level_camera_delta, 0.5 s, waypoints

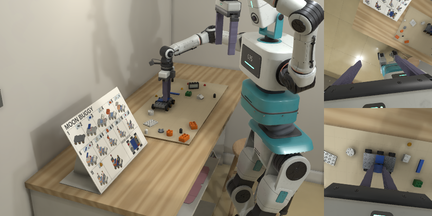R 26 856 1986, 0 100 1, 37 0 93, 31. L 229 393 1387, 0 100 0, -19 0 98, 128. Base. Camera 923, 0 42 91, 100 0 0

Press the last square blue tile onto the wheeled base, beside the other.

R500504502500500500496 L500500500 B500500500
